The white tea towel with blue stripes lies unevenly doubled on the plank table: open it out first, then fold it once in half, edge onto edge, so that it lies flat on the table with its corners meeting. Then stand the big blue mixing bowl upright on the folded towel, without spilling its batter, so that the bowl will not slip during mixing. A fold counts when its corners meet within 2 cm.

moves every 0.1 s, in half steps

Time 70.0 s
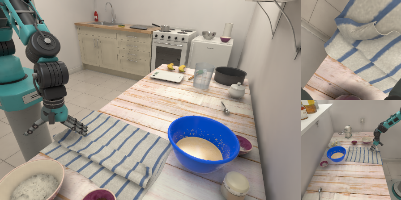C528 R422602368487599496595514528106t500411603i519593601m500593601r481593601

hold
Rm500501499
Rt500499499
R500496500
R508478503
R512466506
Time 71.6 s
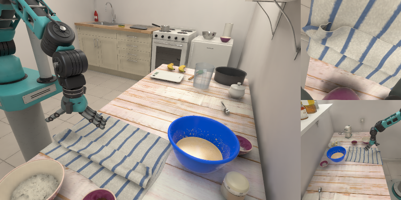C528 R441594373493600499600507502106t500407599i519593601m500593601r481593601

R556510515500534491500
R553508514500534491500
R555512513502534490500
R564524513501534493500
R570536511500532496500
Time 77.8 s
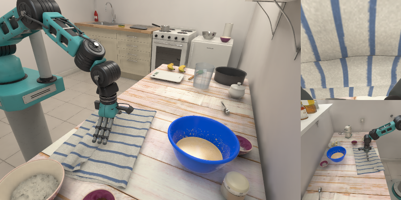C528 R465604384500600500479500402106t500407599i519593601m500593601r481594601

R446482508
R461488506
R479492503
hold
hold
R500502500
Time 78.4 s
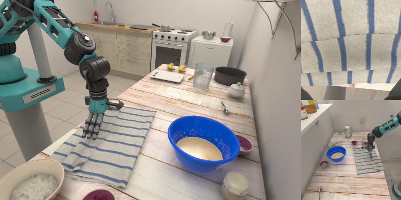C528 R458602386500600500479501402106t500407599i519593601m500593601r481594601

hold
hold
R496520502498500501500
R494540505
R495550507498500501500
R495548504
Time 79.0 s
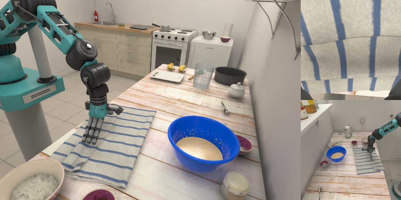C528 R456609386500600499479499402106t500407599i519593601m500593601r481594601

R498538501
R500528500
hold
R500504500
Rt500500501
hold
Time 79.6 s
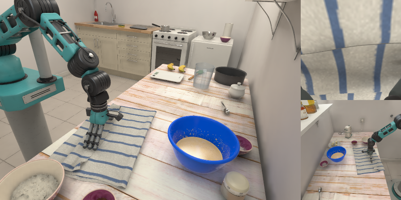C528 R456615387500600499479499402106t500407598i519594601m500594601r481594601

R496506502498500501500
R483506506498506501500
R468508513498510501500
R454508520496514502500t500498497
R443508525496518502500
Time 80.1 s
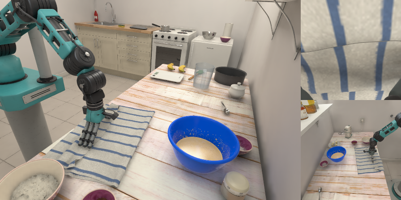C528 R451614389500600500472500404106t500408601i519594601m500594601r481594601

R440508527496516502500
R441510526496514502500t500497495
R450510522497510504500t500496494r500500501
R459506517497506504500
R477488511t500498496
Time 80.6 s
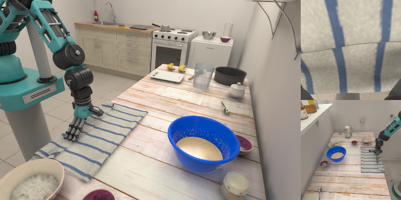C528 R438615395500600499461499408106t500407599i519594601m500594601r481593601

R495472503498502501500
R517462494t500498496
R537460484t500497497
R550472480
R558484477
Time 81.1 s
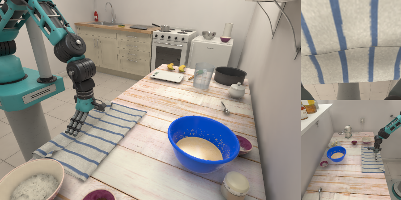C528 R444606393500600498460498408106t500408600i519593601m500594601r481593601

R550490480
R535494485t500499499
R519496493
hold
R500500500
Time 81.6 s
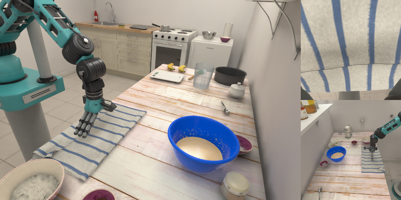C528 R452604389499600498460498408106t500408600i519593601m500594601r481593601

hold
hold
hold
R509516500
R516534501502500499500
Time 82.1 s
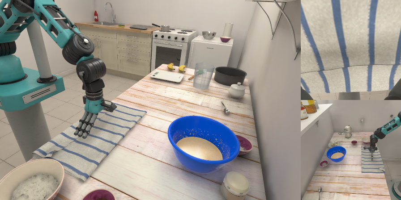C528 R453606389500600498460498408106t500408600i519593601m500594601r481593601

R514542502
R509540500
R504534500
R502524499
R500512500
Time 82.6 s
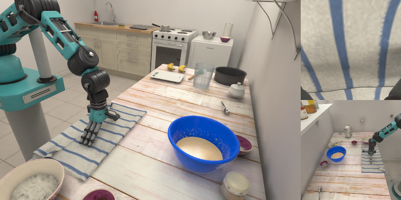C528 R455615389500600500461500408106t500407599i519593601m500594601r481593601

hold
hold
Rt500499498
R495510503
R484508508
R472508511
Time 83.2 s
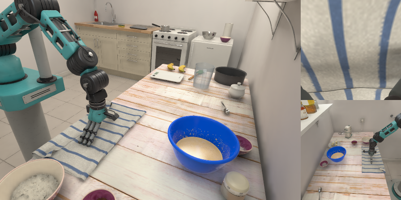C528 R453615390500600499460499408106t500406598i519594601m500594601r481594601

R468508513
R467508514501502502500
R465508515
R467508514
R468508513
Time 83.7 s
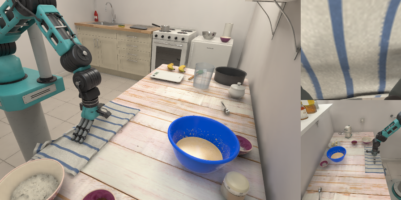C528 R446615394500600499460499408106t500406598i519594601m500594601r481594601

R476508509
hold
hold
hold
hold
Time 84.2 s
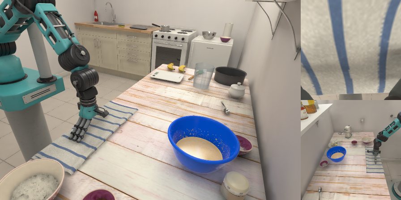C528 R444615395500600499460499408106t500406598i519594601m500594601r481594601

hold
R496508502498500501500
hold
Rt500500501
hold
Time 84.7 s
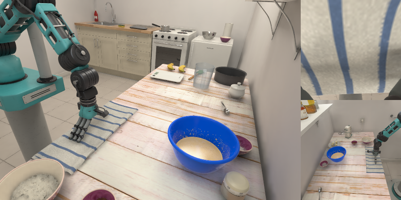C528 R444615395500600499460499409106t500406598i519594601m500594601r481594601

hold
Rm500500501
hold
hold
hold
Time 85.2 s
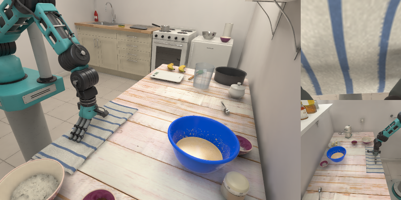C528 R444615395500600499460499409106t500406598i519593601m500593602r481593601

hold
hold
hold
Rm500501499
hold
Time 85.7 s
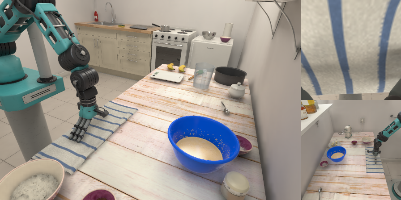C528 R444615395500600499460499409106t500406598i519593601m500593601r481593601

hold
hold
hold
hold
Rt500501501
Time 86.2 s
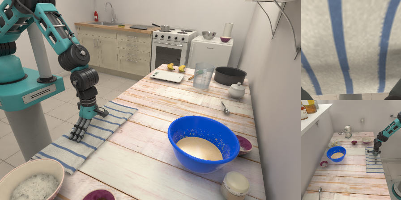C528 R444615395500600499460499409106t500406598i519594601m500593601r481593601

hold
hold
hold
hold
Rt500501502
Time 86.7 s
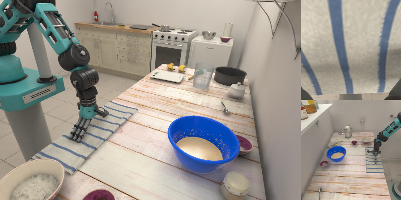C528 R444615395500600499460499409106t500406598i519594601m500594601r481594601

hold
hold
hold
hold
hold
hold
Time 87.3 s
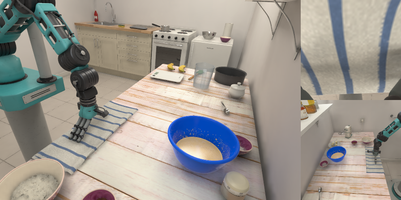C528 R444615395500600499460499409106t500406598i519594601m500594601r481594601

R511508495
R526508490
R539508484r500499501
R542508482
R544508481
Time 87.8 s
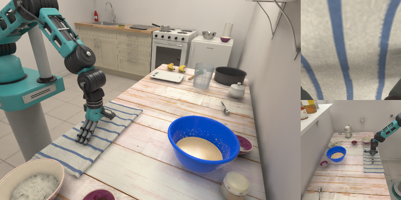C528 R452615391499600499460499409106t500406598i519594601m500594601r481593601

R546508480
R546508480
R546508480
R546508480500498500500
R547508482t500502502r500501499
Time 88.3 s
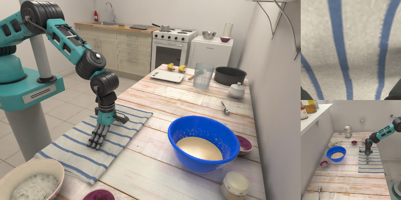C528 R465615385499600499460499408106t500406598i519593601m500594601r481593602

R547508482
R546508480
R545508478
R544508481
R539508484
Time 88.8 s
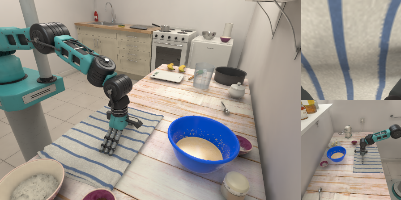C528 R477615380500600499461499408106t500407599i519594601m500594601r481594601

R532508487
R516508492
R505508497
hold
hold
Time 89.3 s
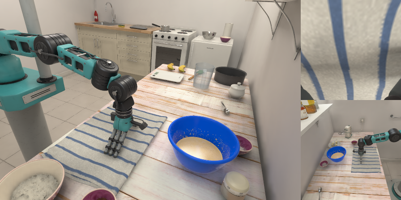C528 R480615379500600499461499408106t500407599i519594601m500594601r481594601

R496484502t500502502i500498502m500498502r500498502
R494462501t500505505i500495505m500495505r500495505
R483446497498492501500t500507507i500491508m500491508r500491508
R470446492498480501500t500508507i500490507m500490507r500490507
R460458486500472500500t500506505r500489508
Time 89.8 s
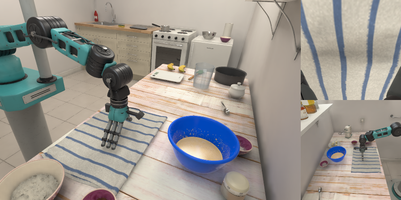C528 R475604378500600498470498405106t500417609i519582612m500583612r481583610

R455476484501468502500m500496501r500488508
R454484482501466502500t500494495i500496502m500496502r500488508
R454484482500466500500t500488488i500493505m500493505r500489508
R454484482500466500500i500490507m500490507r500489507
R454484482501466502500i500488508m500489508r500489506
